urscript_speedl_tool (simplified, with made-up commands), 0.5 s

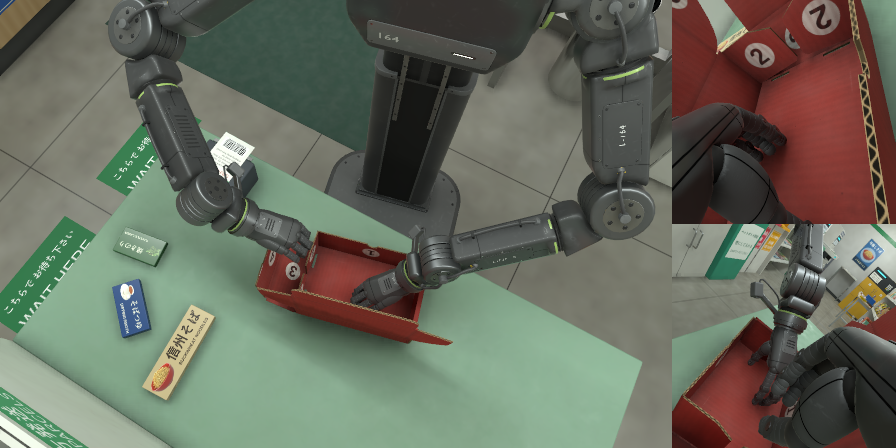R -67 911 330, 22 98 0, 94 -21 -27, 18, tips 12 23 104, 17 54 105, 3 53 105, -11 55 103, -24 56 92. L 93 1066 270, -2 100 -1, 96 2 29, 75, tips 12 5 104, 18 -83 105, 3 -83 105, -11 -84 103, -23 -82 89. Base. Camera 1080, 1 93 37, 100 -1 0

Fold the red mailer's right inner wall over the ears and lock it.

right: speedl(in_tool([0.049, -0.176, 0.074, -0.49, -0.11, 0.06]), a=5)
right: rq_move(97)
right: set_thumb([0.000, -0.016, 0.000])
right: set_index([0.002, 0.017, 0.000])
right: set_middle([0.000, 0.023, 0.000])
right: set_ring([0.000, 0.017, -0.001])
right: set_little([0.001, 0.022, -0.002])
left: speedl(in_tool([0.001, -0.001, 0.000, 0.00, 0.00, 0.00]), a=5)
left: rq_move(8)
left: set_thumb([0.000, 0.000, 0.000])
left: set_index([0.000, 0.000, 0.000])
left: set_middle([0.000, 0.000, 0.000])
left: set_ring([0.000, 0.000, 0.000])
left: set_little([0.000, 0.000, 0.000])
set_base([0.000, 0.000, 0.000])
